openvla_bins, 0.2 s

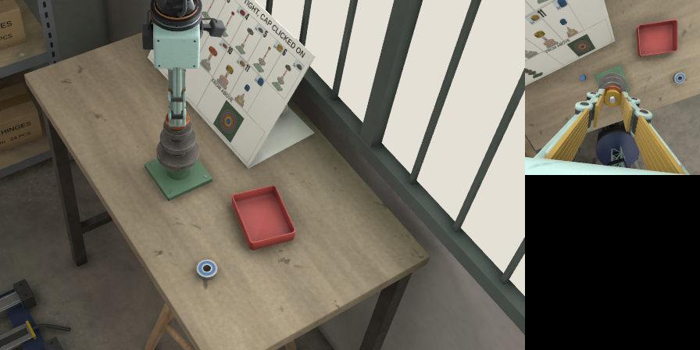R -170 -133 1589, -8 62 78, 7 78 -62, 35. Camera 1379, 7 -62 -78

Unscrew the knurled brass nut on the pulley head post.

128 128 128 128 129 128 1
